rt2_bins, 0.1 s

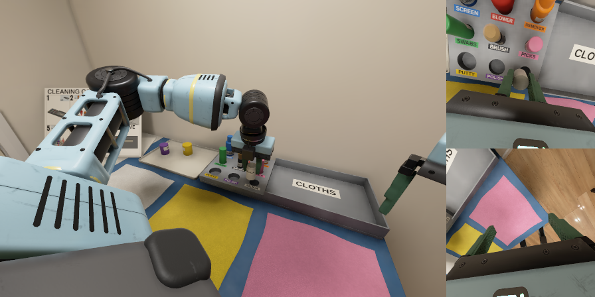R 498 19 203, 0 0 -100, 0 -100 0, 110. L 515 380 84, 18 10 -98, 49 -87 0, 29. Base. Head 55 30. Camera 190 74 407, 50 71 -50, 82 -57 0

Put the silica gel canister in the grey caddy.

0 128 128 128 128 128 128 0 129 127 124 128 128 128 196 128 128 128 128 128
